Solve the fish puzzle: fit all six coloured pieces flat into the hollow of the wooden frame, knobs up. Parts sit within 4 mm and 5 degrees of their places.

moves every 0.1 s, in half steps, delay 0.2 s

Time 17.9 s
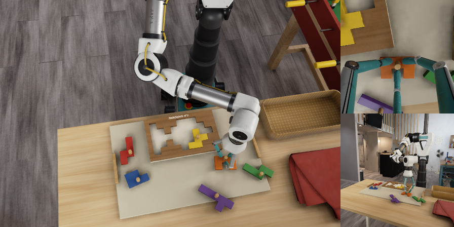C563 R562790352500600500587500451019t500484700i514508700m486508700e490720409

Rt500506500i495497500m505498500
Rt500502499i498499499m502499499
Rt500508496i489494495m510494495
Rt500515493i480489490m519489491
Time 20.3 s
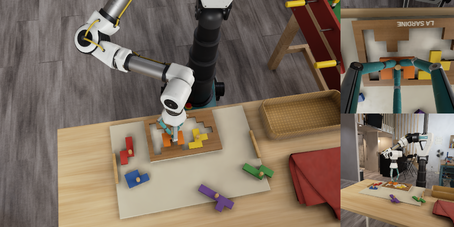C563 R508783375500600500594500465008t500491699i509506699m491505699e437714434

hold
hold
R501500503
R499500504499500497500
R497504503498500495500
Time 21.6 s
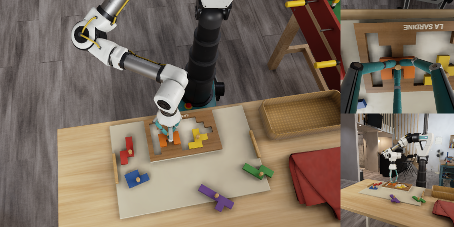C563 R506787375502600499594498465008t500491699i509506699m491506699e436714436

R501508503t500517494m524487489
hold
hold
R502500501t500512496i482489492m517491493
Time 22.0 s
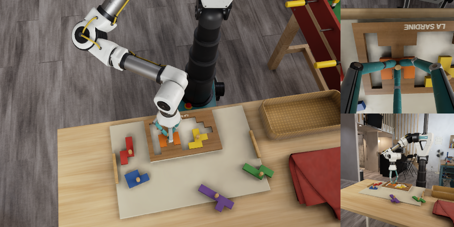C563 R506788375502600499594498465009t500490699i510506699m491506699e436715437

R502498501t500503499i495497498m505497498
R502496501t500499500i501500500m499500500
R502492501t500499500i501501500m499501500
R501482503t500499500i501501500m499501500
R500470500t500498500i501501500m498501500
R493460489500498500500t500494500i505503500m495503500
R485458471500496500500t500490500i507504500m492504500
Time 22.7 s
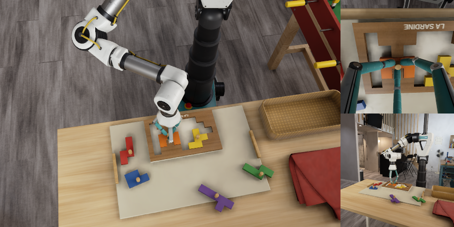C563 R506786375502600499594498465013t500488699i512507700m489507699e436714436

R467466442501492503500
R450480417501490503500
R435490393501486503500
R425496379499484502500
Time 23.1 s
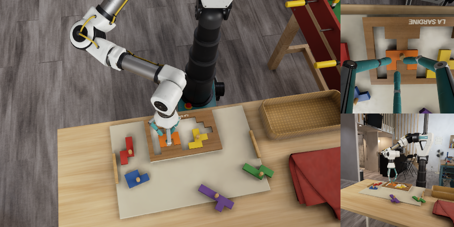C563 R502781368502600500595498468031t500478699i519511700m481511699e436711433

R420496371499484502500
R420496371499484502500t500499500
R423502374499484502500
R428508384499486502500
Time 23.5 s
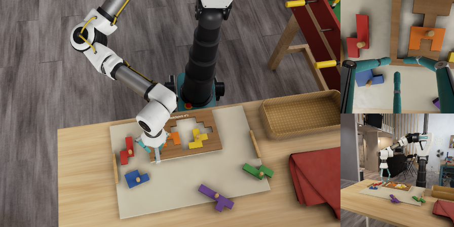C563 R490781349501600501597499476031t500478699i519511700m481511699e439707426

R442512406499488504500
R456514432
R474510459497494503500
hold
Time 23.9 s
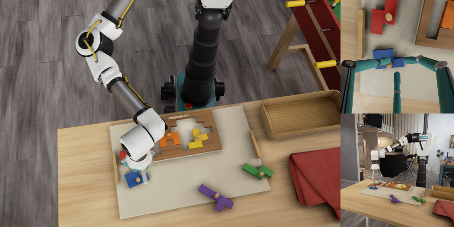C563 R479783333500600502598500483032t500477699i519511700m481511699e446704418

hold
hold
hold
hold
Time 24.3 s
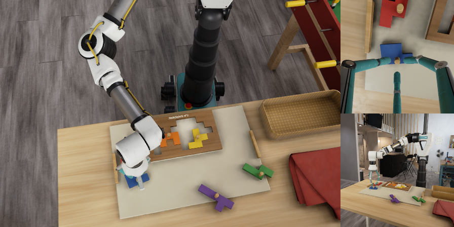C563 R477784330499600500599501484032t500477699i519511700m481511699e447704417

R501506503t500504500i497498499m503498500
R501516504t500504499i493496498m506497499
R501526504t500501500i498499500m501500500
R501530503t500502500i498498500m502499500
R501528503t500508498i491494497m510494497
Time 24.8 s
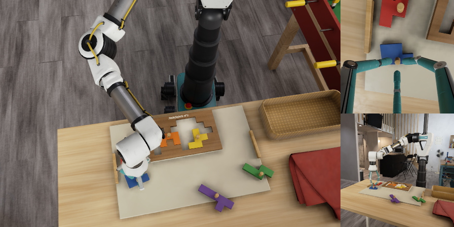C563 R477786330499600500599501484023t500481699i514509699m485509699e447705417

R503522503t500499500i499499500m501500500
Rt500498501i504502501m497502501
R501506503i507504502
Ri503502501
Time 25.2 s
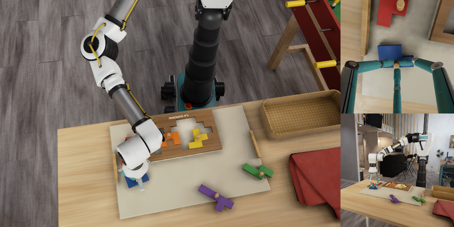C563 R477790330499600500599501484020t500481699i513507699m486508699e448706417

hold
hold
R501496503
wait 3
R501494503
hold
hold
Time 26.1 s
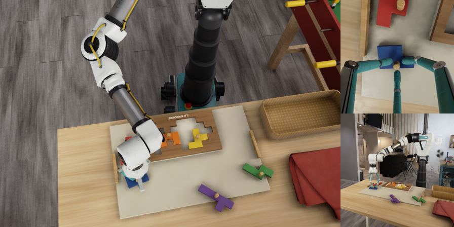C563 R477791330499600500599501484024t500481699i516509700m484509699e448706417

hold
hold
Rt500505500i495498500m504498500
hold
Rt500505500i495497500m504498500
